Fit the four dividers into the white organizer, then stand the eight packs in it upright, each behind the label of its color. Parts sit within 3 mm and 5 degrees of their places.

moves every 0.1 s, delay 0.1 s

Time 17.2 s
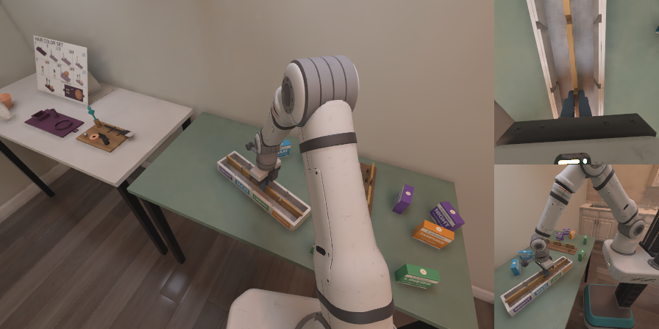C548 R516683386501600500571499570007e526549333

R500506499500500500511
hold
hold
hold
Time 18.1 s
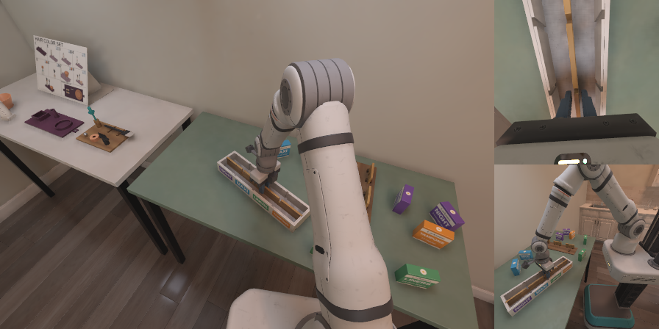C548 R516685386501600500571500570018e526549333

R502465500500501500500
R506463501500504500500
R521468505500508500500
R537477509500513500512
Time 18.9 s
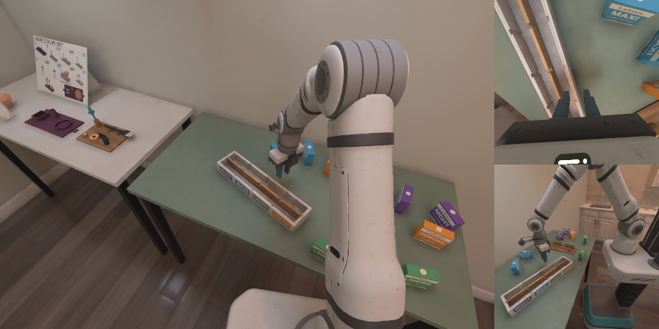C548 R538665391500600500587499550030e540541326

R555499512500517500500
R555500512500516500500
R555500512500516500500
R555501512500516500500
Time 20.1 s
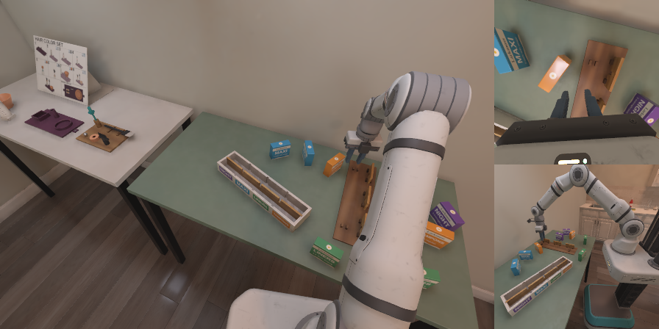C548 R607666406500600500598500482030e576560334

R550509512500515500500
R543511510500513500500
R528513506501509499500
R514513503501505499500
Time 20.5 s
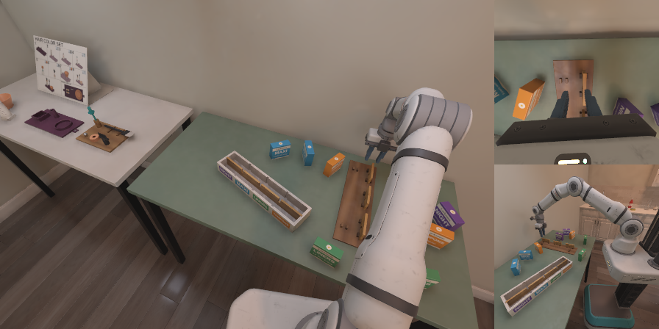C548 R626670410499600500592501462030e585573337

R504508501
R501503500500501500500
R500500500
hold
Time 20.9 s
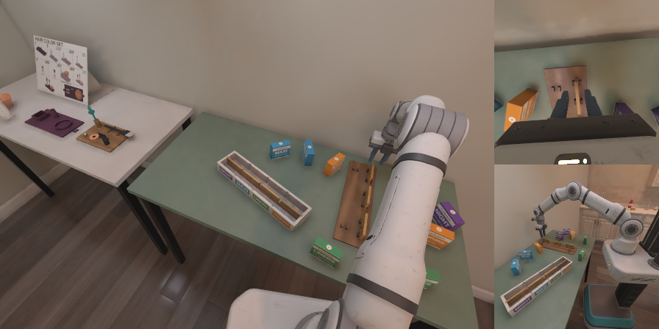C548 R628673410500600500591500459030e586575338

hold
hold
hold
R500499500
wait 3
R499508499
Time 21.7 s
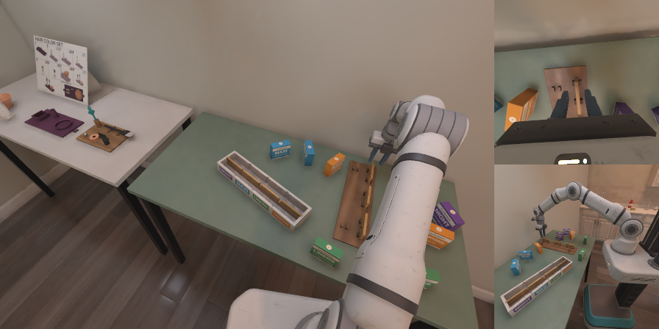C548 R628673410500600500591500459030e586575338

R499517498
R499523498
R500521498500500500486
R500516499
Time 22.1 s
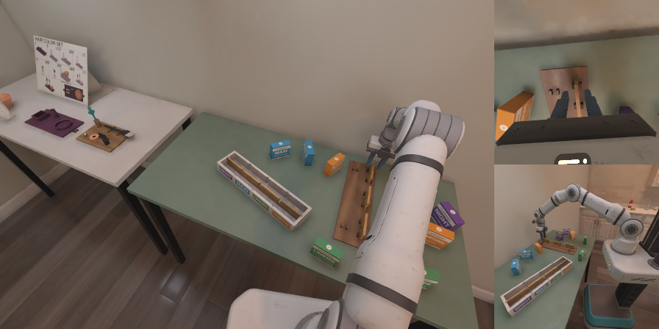C548 R628681410500600500591500459030e587578339

R500510499
R500505500
hold
R500500500
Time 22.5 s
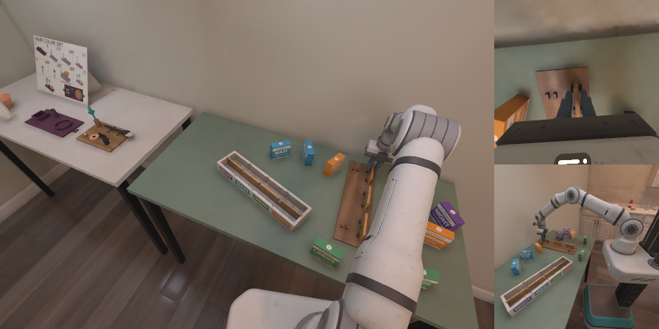C548 R628684410500600500591500459016e587580340

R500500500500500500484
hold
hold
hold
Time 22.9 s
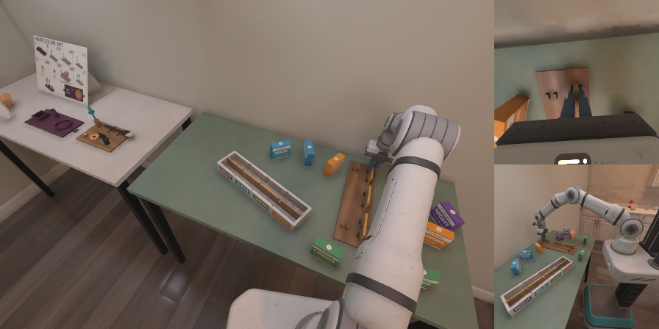C548 R628684410500600500591500459007e587580340

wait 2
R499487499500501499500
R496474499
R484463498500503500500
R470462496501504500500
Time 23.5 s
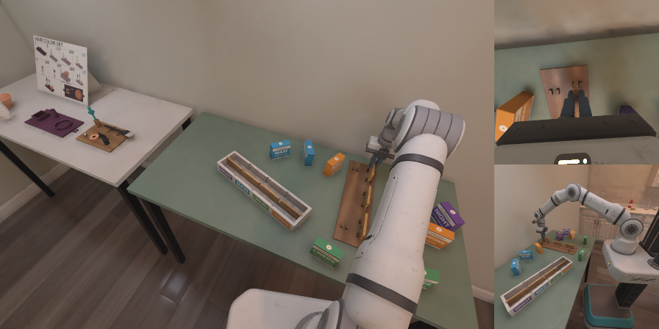C548 R626675409501600501590500457008e585573338

R457467494501505500500
R450475492501505499500
R446484491500505500500
R445489491500505500500
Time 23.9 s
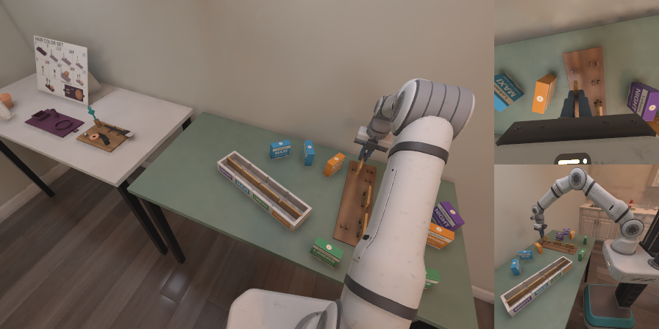C548 R606665407502600502587499451007e573557333

R444492491501505500500
R444494491501505500500
R444496491501505500500
R444497491501505499500
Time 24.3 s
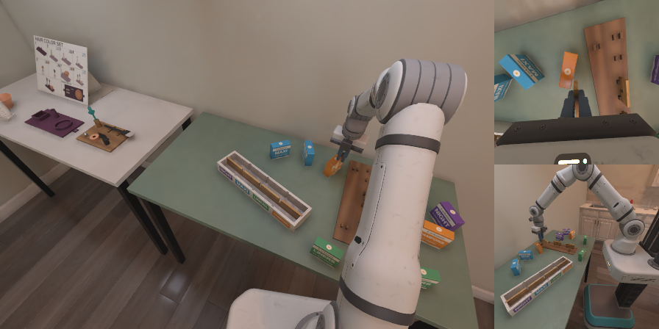C548 R583662403503600504583500444007e561548330

R444498491501505499500
R444500491500505500500
R444501491500505500500
R444501491501504500500
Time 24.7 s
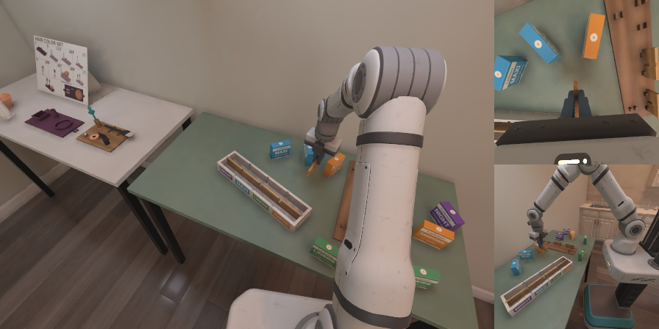C548 R559662400504600504579499438007e548543328

R444501491501504500500
R444502491501505500500
R444504492501505499500
R445506491501505499500
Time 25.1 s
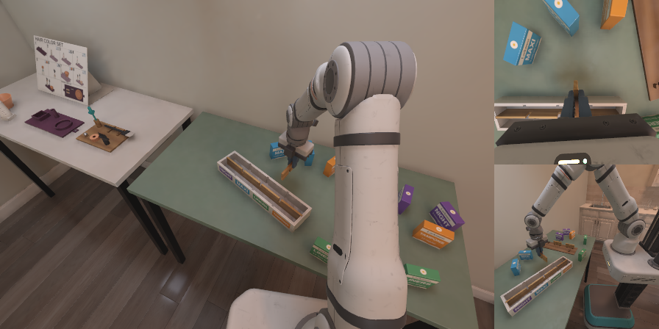C548 R536663397506600506575500433007e536541326

R448509491501505500500
R455512492500504500500
R470514495500503500500
R485515498
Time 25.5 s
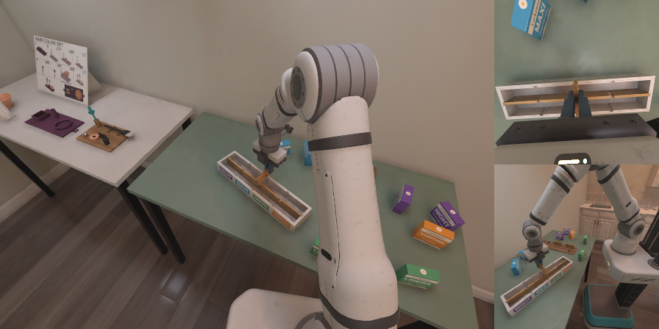C548 R518668394507600506570499429007e526543327

R496510499
hold
hold
hold
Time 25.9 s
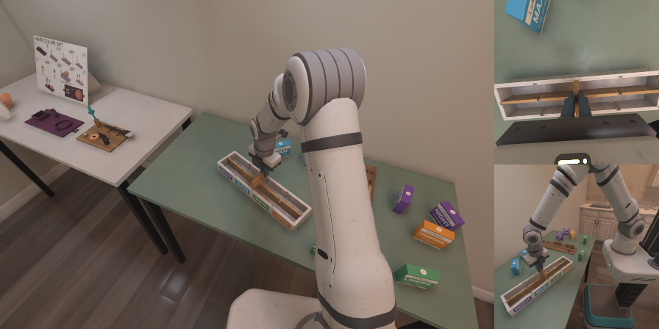C548 R517670394507600506570500429007e525544328

hold
R500495500497500503500
R500492499495500505500
R501497499495500505500
R501504499496500504500
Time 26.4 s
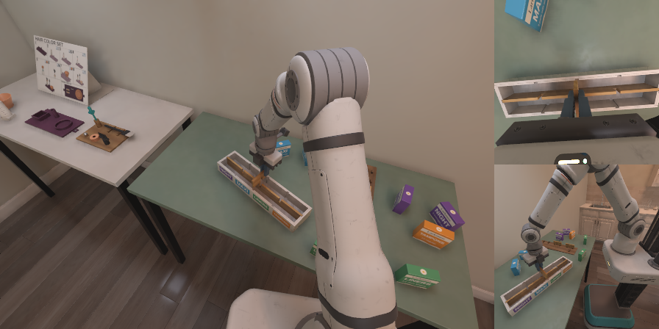C548 R517668394502600502570500429007e527544328

R500506500
hold
hold
hold
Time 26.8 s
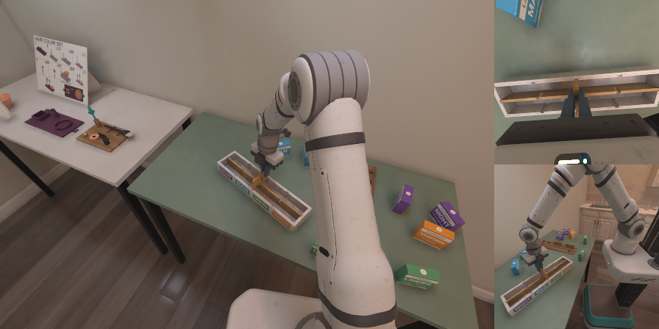C548 R517670393500600499570500429007e528546329

hold
hold
R501502500500501500500
R501504500
R501506500
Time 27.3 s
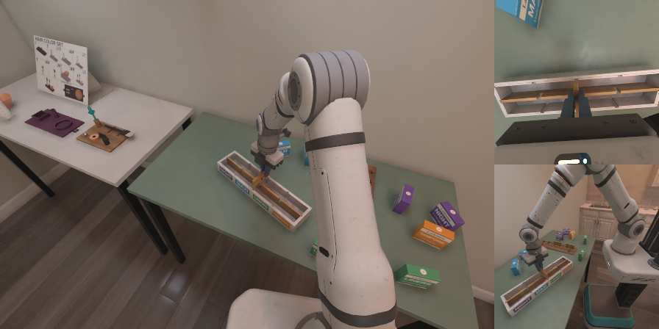C548 R517671394500600499570500428007e528546330

R500505499
R500504499
R501503498
hold
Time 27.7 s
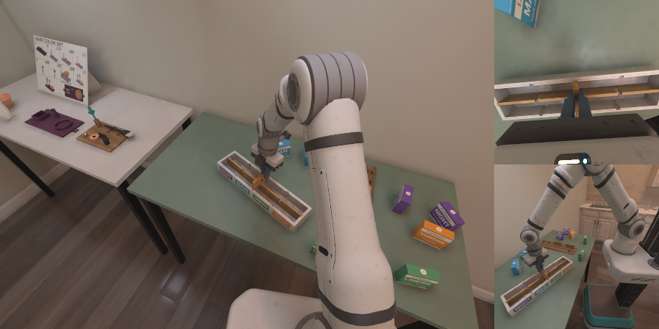C548 R517673393500600499570500428007e528547331

R501501498
R499501498
R498501498
R497502499
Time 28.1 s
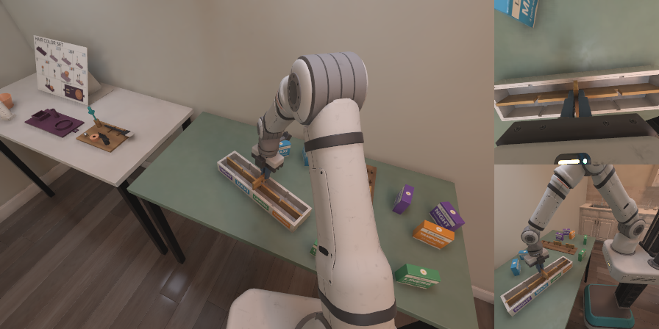C548 R517673393500600500569500428007e528547331

R498503500
R499504500499500501500
R500505499498500502500
R501505499498500503500
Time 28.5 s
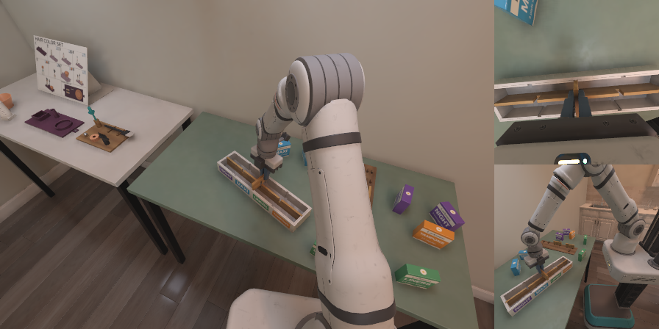C548 R517675393499600499570500428007e528548332

R501505500497500503500
R501505500497500503500
R501505501497500503500
R501505501498500502500
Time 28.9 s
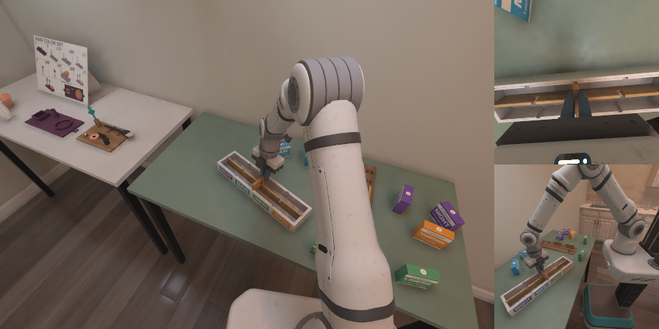C548 R517677393495600495570500428007e529550334

R501505501
R501505500
R501506500
R501506500
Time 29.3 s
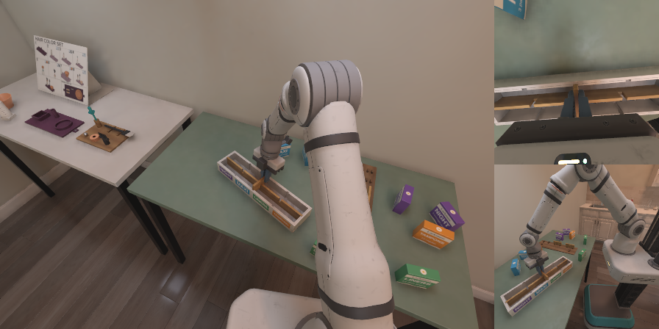C548 R517679393493600494570500429007e529552335

R501507500
R501507501
R501507501
R501506501
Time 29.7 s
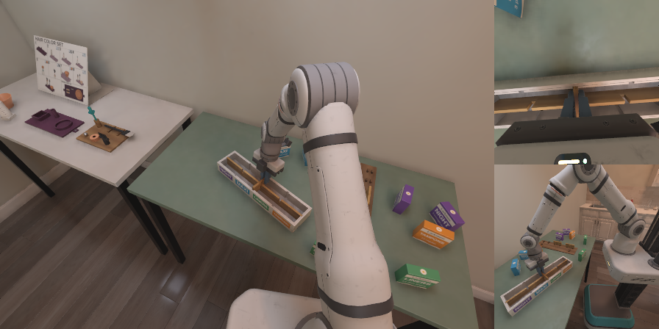C548 R517681393493600493570500429007e529553337

R501507501
R501508501
R501509501500501500511
R500500501500500500500
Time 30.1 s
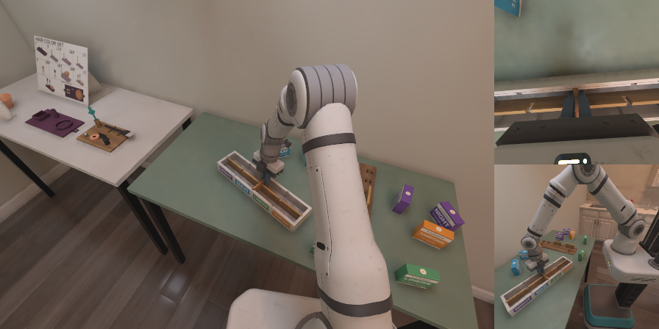C548 R517683394494600494570500429007e529554338

hold
hold
R500499499
hold
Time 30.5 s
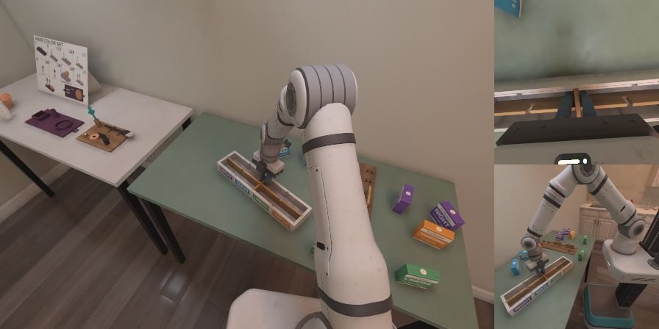C548 R517683393494600494570500429018e529554337

hold
R500487500
R501476500
R507468497500499500500
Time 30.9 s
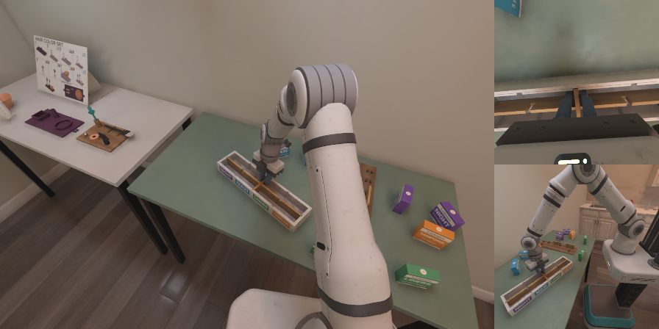C548 R517679393494600494570500429018e529551334

R515468492500497500500
R529473486501495499500
R541481479501495499512
R548488476501494499500
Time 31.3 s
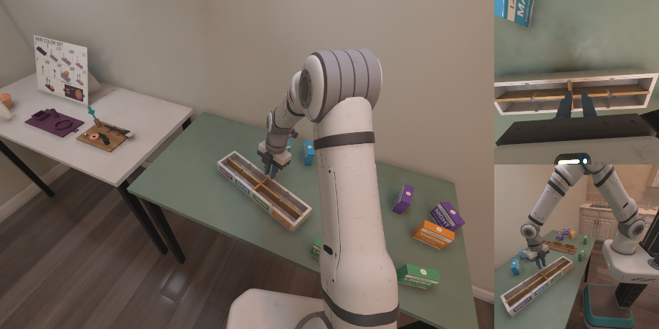C548 R526668389495600495573500432018e535542327

R550492475501494499500
R550495475501494499500
R550496475501494498500
R550498476501494498500
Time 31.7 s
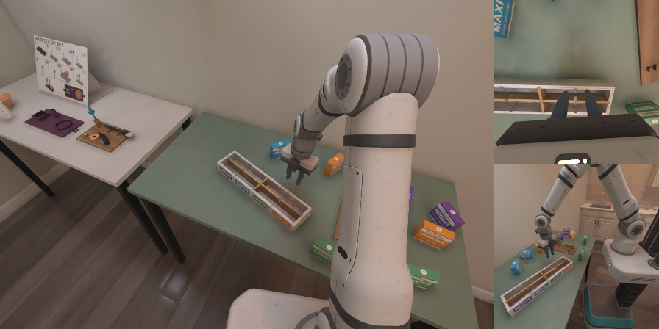C548 R546665379496600496579501439030e545536319

R549499475501494499500
R550500475501494499500
R550501475501494499500
R550502475501494498500
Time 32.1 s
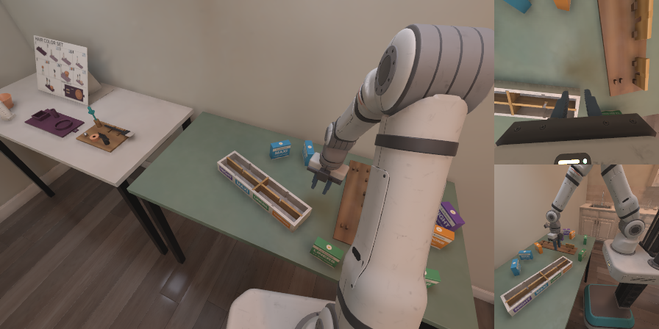C548 R567664368498600498584501446030e555532314

R549502476501495498500
R549503476501495499500
R549505476501494499500
R546510477501494499500
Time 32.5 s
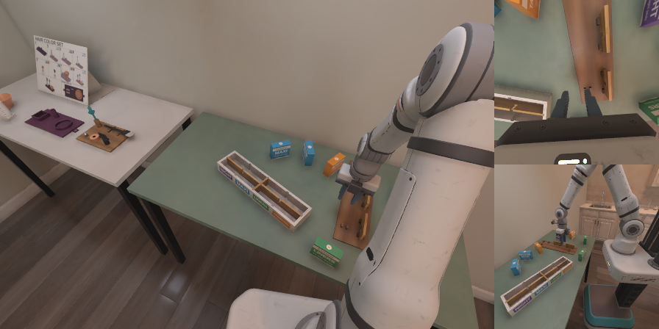C548 R587666358499600499588501453030e566532309

R540513480501495499500
R527515487500497499500
R513515494500498499500
R503510499
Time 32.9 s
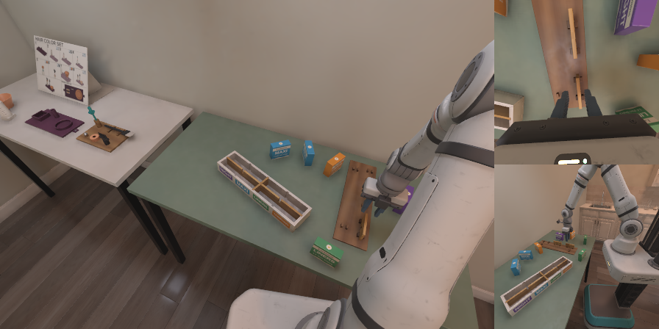C548 R601671351499600500591501458030e574535309

R500504499
hold
hold
hold
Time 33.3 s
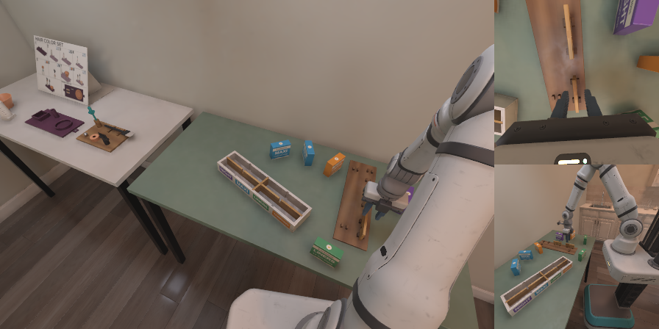C548 R602673350500600500591500459030e574535310

R499509501
R498518502500500499500
R498523502
R499521501500500500486
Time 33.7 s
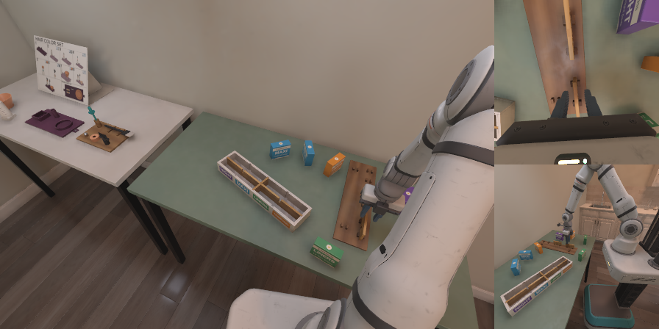C548 R601679351501600500591499459030e576539313

R499517499
R500511500
R500505500
R500501500
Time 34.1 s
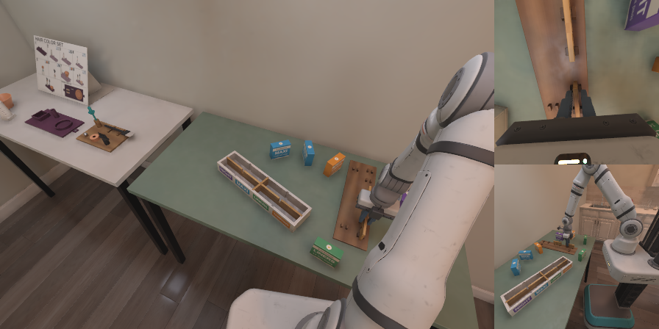C548 R601684351500600500591500459016e578542316

hold
R500500500500500500484
hold
hold
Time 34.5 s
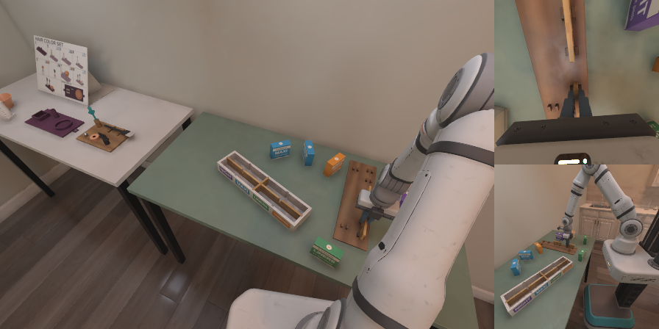C548 R601684351500600500591500459007e578542316

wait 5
R500500499
hold
hold
R501489500
R499478501500501500500
R489470504501503499500
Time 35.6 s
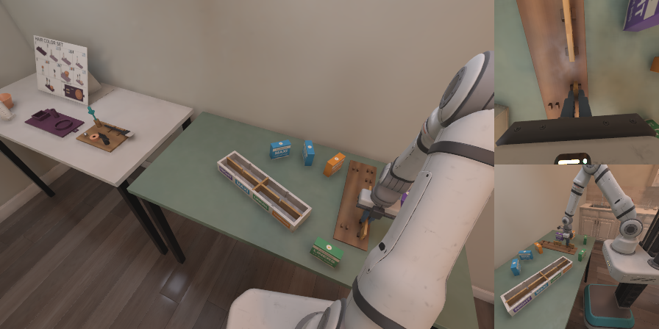C548 R601680351500600500591500458007e576540314

R476470508501505499500
R463476513501507499500
R455483516502508500500
R452489518502508500500
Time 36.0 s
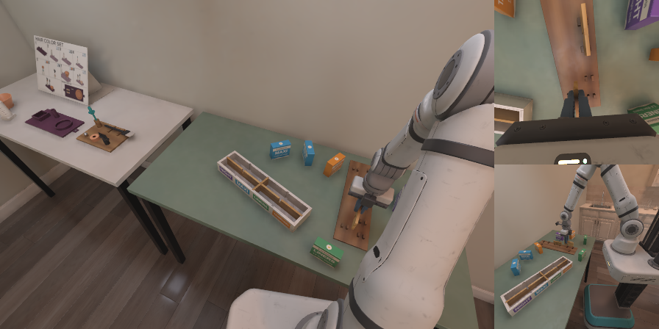C548 R587670356502600502587499450007e565533310

R451493518502507500500
R450496518501507499500
R449497518501507499500
R450498519502508500500
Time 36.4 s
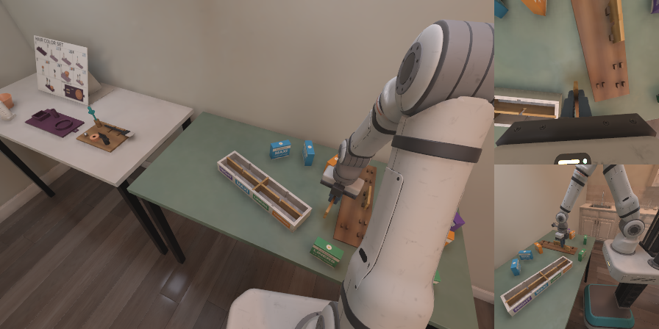C548 R567668364504600504581499441007e553531312

R450499518502508500500
R450500518502507500500
R451500518501507499500
R455501516501507499500
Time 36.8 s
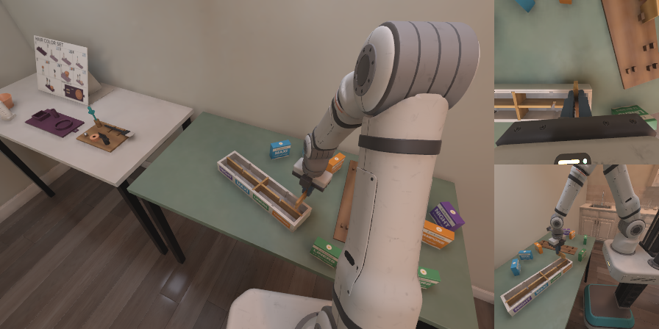C548 R546667372506600506574499433007e542533316

R462503514501506500500
R475506509501504500500
R487508505
R496506501
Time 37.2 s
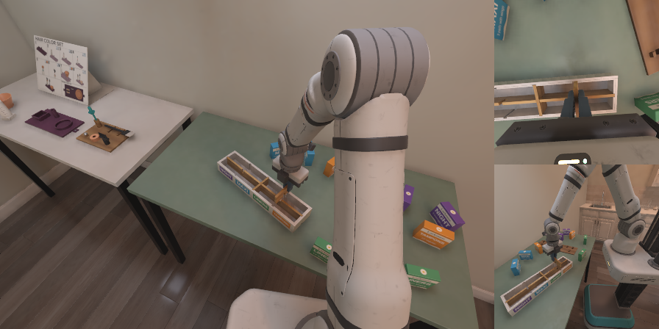C548 R535670376507600506570499428007e535535319

hold
hold
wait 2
R499501500
R499503500
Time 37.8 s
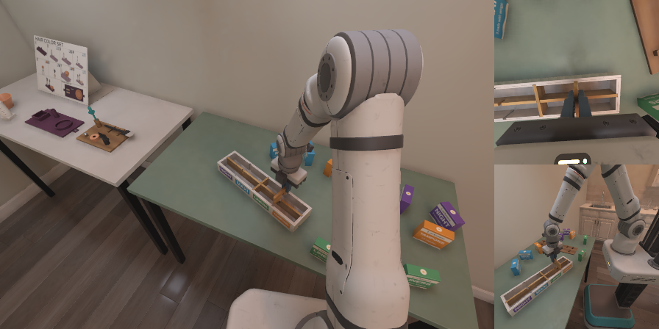C548 R535670376507600506570499429007e535536319

R498505500
R499506500500500501500
R500505500
R501504499
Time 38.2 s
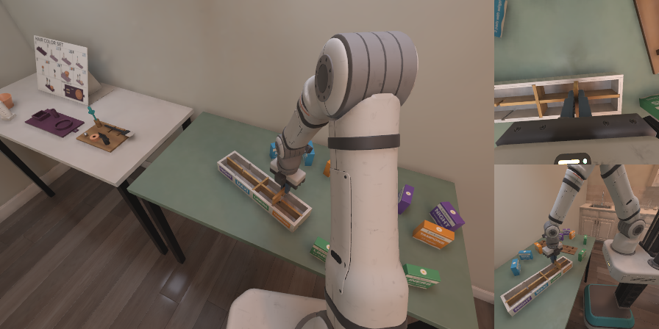C548 R534672376506600506570500429007e535537321

R501502498
R501501498
R500500498
R499501498
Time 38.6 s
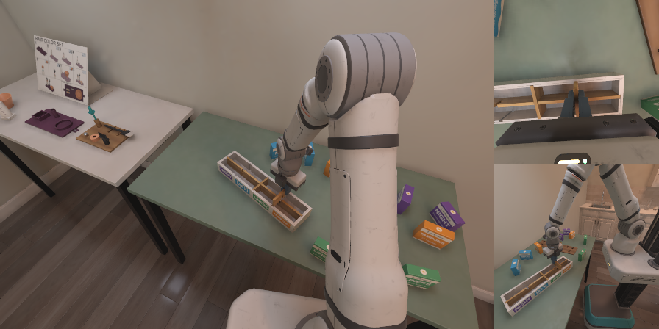C548 R534673376506600507570500428007e535537321

R497502498
R497503499
R498503500
R500504500
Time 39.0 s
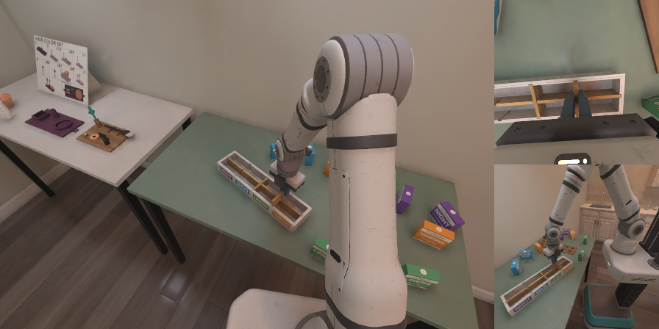C548 R533674375506600506570500429007e534538322

R501504500499501502500
R502505500497500503500
R502505501496500503500
R501505502497500503500
